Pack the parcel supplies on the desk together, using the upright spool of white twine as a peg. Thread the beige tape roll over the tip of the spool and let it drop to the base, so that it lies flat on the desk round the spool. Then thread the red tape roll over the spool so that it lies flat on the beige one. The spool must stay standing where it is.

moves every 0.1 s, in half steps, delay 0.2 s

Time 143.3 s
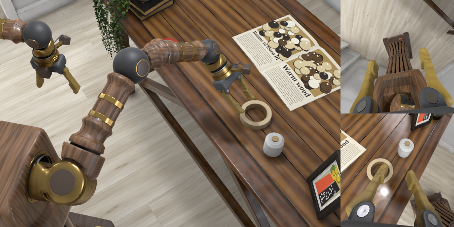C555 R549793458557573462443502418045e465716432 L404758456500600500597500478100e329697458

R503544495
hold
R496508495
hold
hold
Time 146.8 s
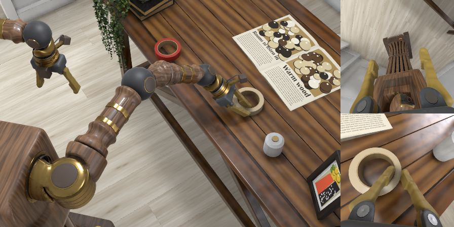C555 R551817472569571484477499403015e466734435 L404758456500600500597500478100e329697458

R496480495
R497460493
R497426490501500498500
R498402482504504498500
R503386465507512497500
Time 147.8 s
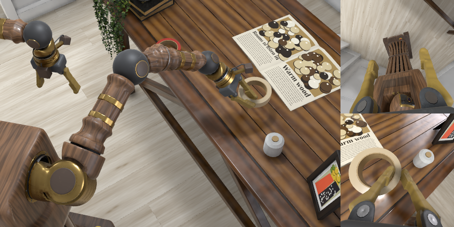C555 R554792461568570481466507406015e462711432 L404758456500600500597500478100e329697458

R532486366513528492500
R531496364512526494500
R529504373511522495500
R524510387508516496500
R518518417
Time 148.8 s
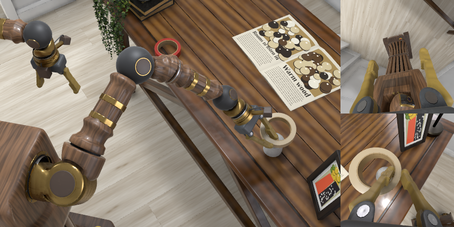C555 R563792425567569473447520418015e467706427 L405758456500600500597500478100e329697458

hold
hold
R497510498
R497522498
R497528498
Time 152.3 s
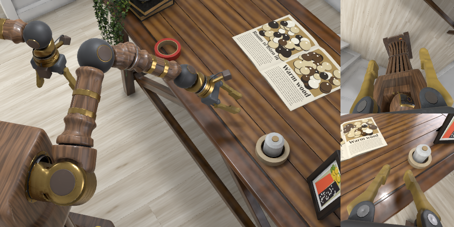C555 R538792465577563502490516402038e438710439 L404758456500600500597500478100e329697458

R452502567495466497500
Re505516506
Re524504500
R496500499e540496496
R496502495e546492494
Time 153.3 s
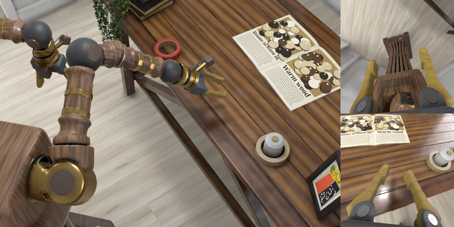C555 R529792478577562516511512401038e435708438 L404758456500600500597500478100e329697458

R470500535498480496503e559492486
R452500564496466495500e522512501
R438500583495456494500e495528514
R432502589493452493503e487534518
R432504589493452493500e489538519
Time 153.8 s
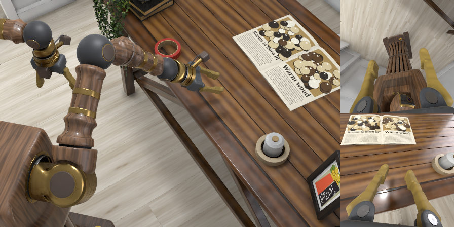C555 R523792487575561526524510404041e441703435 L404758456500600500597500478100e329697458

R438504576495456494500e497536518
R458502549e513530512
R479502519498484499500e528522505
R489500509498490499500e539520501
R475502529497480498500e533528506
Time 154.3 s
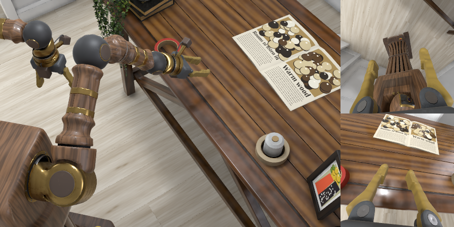C555 R513792503569559542548506413044e441703436 L404758456500600500597500478100e329697458

R455504556496468495500
R437508581495460494500
R428510594495460494500
R418514604495466497500e465588539
R413518608498474496500
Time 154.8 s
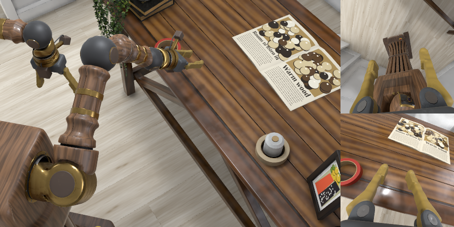C555 R505793516561559553565501424044e443706437 L404758456500600500597500478100e329697458

R415524602501482498500
R427530581e518612523
R452534547e527602517
R472532519e527586510
R484522501e524568507
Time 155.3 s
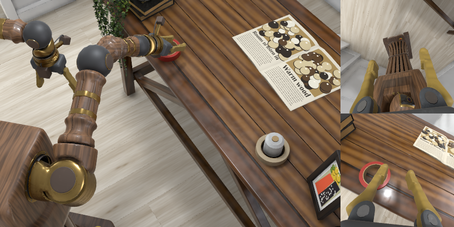C555 R490798537555559559573500432044e439721442 L404758456500600500597500478100e329697458

Re522552503
hold
hold
hold
R497518490
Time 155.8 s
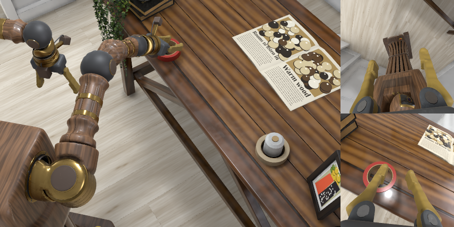C555 R489801539555559559573500432044e439725443 L404758456500600500597500478100e329697458

R500536493500500500500
R503560492
R501570491
R498564486
R494548484
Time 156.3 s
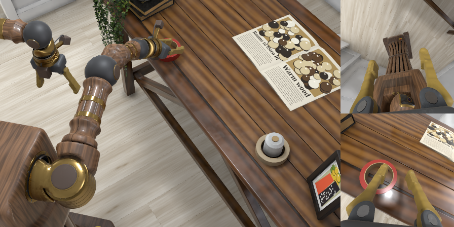C555 R491809540555559558573499431044e442733443 L404758456500600500597500478100e329697458

R492526484
R490510483500498500500
hold
R491496481500498500460
R491494481500498500460
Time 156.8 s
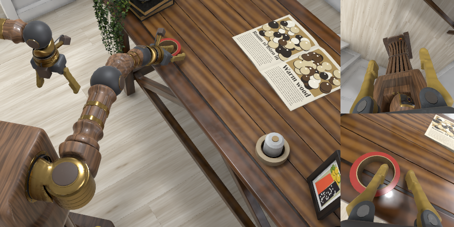C555 R491816540555560558573499431044e443741443 L404758456500600500597500478100e329697458

R491494481501500498461
hold
hold
R490496483500498500500
hold
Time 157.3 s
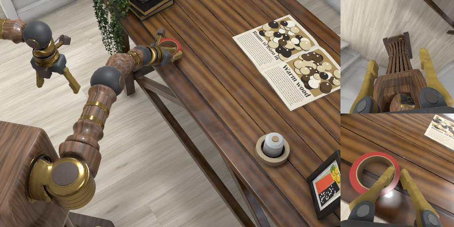C555 R491816540556559558572499431011e443741443 L404758456500600500597500478100e329697458

hold
hold
hold
hold
hold
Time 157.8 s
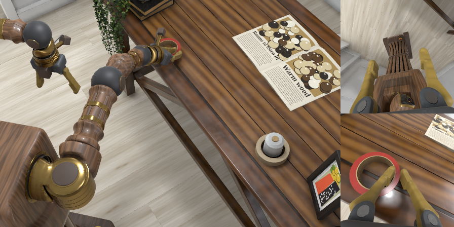C555 R491816541555560558573499431011e443741443 L404758456500600500597500478100e329697458

R490496480
R489496477
hold
hold
hold
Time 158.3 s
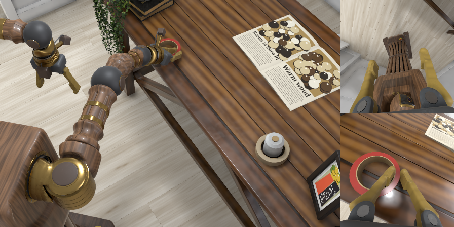C555 R491816540555560558573500431011e443741443 L404758456500600500597500478100e329697458

hold
R490476483
R491452481501498498500
R496416478
R503390465503500500500
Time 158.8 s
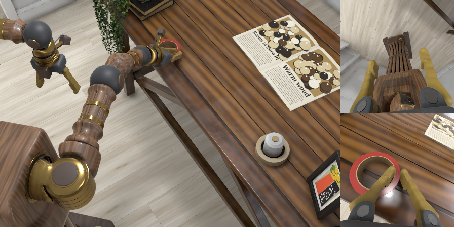C555 R491814540555560558573499431011e442738443 L405758456500600500597500478100e329697458

R520382445503506500500
R537390421503514500500
R552414400504526501500
R564436383506536502500
R568460377507544500500
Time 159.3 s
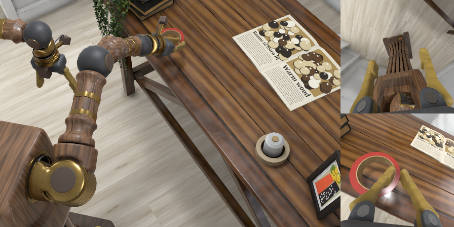C555 R497793531559559555568500427011e437715441 L404758456500600500597500478100e329697458

R572478375507548500500
R572490375507550500500e528494495
R572498375507550500500e540500496
R572500375507550500500e547504497
R571500376507550500500e551508497
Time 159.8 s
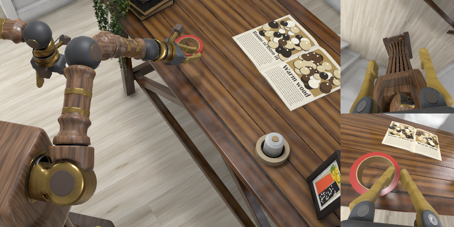C555 R512787508573557537542505409011e434706438 L404758456500600500597500478100e329697458

R573500378507550500500e557510496
R570500378507550500500e560510496
R572500379507550500500e568512494
R570498378507550500500e569512493
R570498378507550500500e575516492
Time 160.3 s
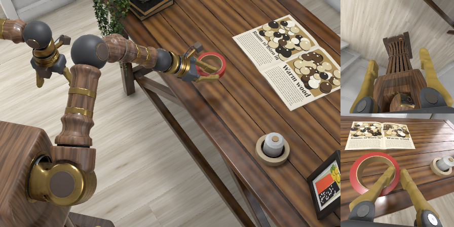C555 R527787484582556512508509401011e440703436 L404757456500600500597500478100e329697458

R569498380507550500500e577518489
R569500380507550500500e579520485
R569500380507550500500e583522483
R570500378506548499500e586524480
R571498376506546499500
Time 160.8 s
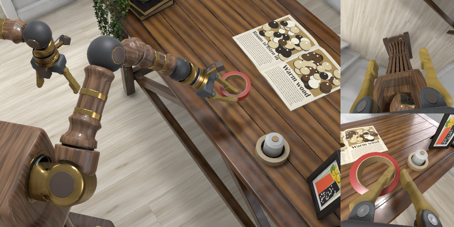C555 R541788460581557486473514405011e452702432 L404758456500600500597500478100e329697458

R574498373506540499500
R575498371506534499500
R574504376503522500500
R567510386503514500500
R550520413
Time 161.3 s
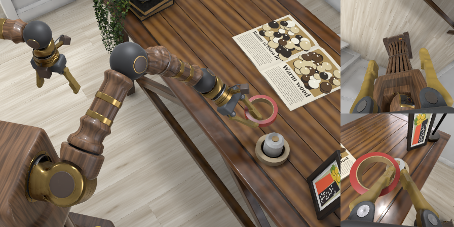C555 R556788436574558467449517416011e466702426 L404758456500600500597500478100e329697458

R532526442
R515520472
R505510486
hold
hold
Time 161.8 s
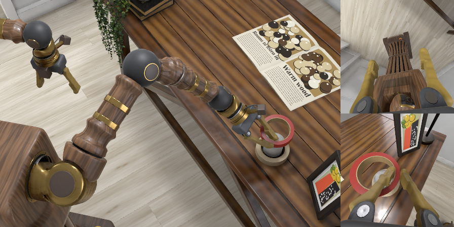C555 R564792424573558465446518418011e471706424 L405758456500600500597500478100e329697458

hold
hold
hold
hold
R498498499
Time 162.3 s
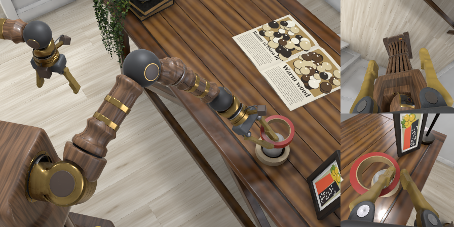C555 R564792424573558465446518418011e471706424 L404758456500600500597500478100e329697458

hold
hold
R497500498
hold
hold
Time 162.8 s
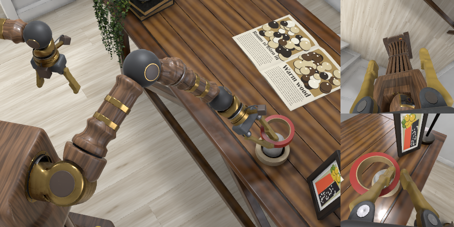C555 R564792424573558465446518418011e471706424 L404758456500600500597500478100e329697458

hold
R500510497
R501522496
R501528496
R500528497
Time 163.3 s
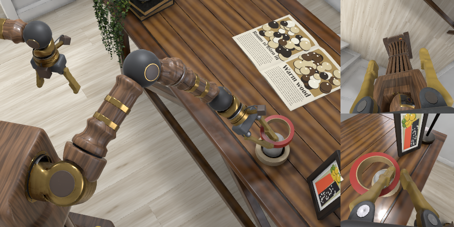C555 R564794424573558465446518418011e471707425 L404758456500600500597500478100e329697458

R498524499
R497520498
R498514496
hold
hold
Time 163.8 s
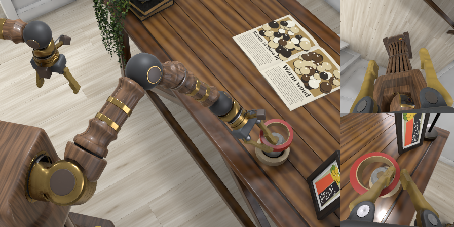C555 R564799424573558465446518418011e472711426 L404758456500600500597500478100e329697458

hold
R498498496500500500519
hold
hold
hold
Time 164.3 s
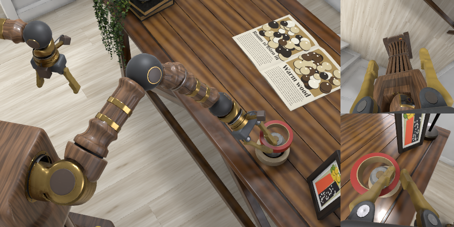C555 R564799424573558464446517418024e472712426 L404758456500600500597500478100e329697458

R497496498
R497482498
R495462497498498499503
R484436491
R470416483501500498515
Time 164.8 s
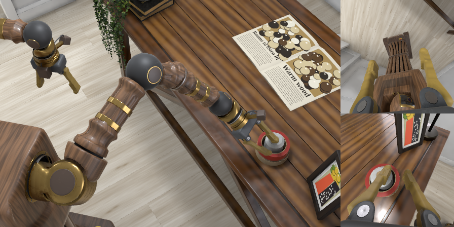C555 R564797424573558464446517418030e472710426 L404758456500600500597500478100e329697458

R447408474501500498500e460426484
R431410466500500500513e446424486
R417422461e437430489
R417432458498500499505e433442491
R427448465e444458492
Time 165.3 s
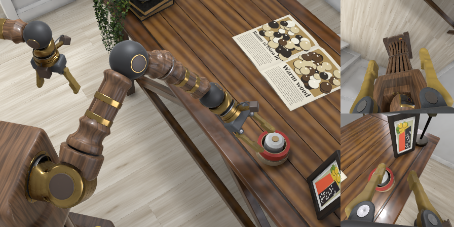C555 R554780420573558465447518417056e461693423 L404758456500600500597500478100e329697458

R445462470e462472495
R467478481e484488498
R484490488e499500502
Re510508503
hold
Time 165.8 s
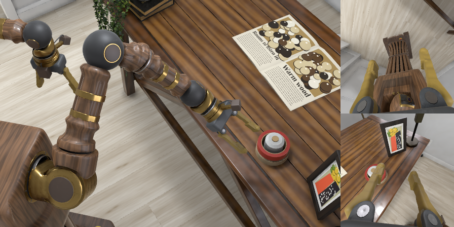C555 R543773416574558465447518417060e451685421 L404758456500600500597500478100e329697458

hold
hold
hold
R501500496
hold
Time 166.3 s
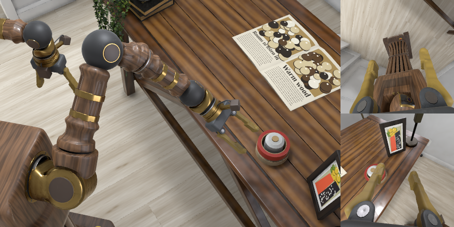C555 R543773416574558465447518417060e451685421 L404758456500600500597500478100e329697458

hold
R501500496
hold
hold
hold
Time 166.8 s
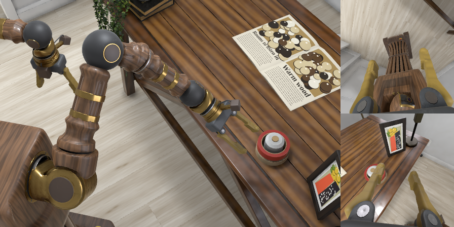C555 R543773415574558465447518417060e451685421 L404758456500600500597500478100e329697458

hold
hold
hold
hold
hold
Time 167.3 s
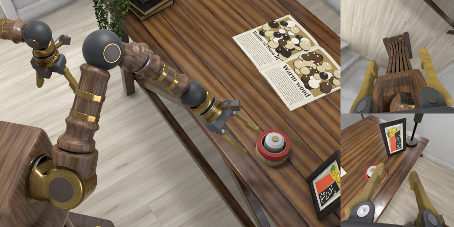C555 R543773415574558465447518417060e451685421 L404758456500600500597500478100e329697458

hold
hold
hold
hold
hold
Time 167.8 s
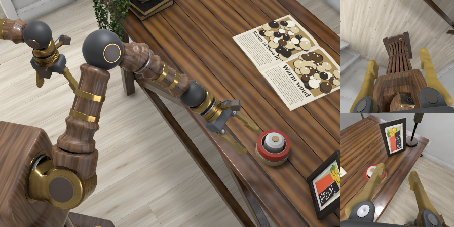C555 R543773415574558465447518417060e451685421 L404758456500600500597500478100e329697458

done
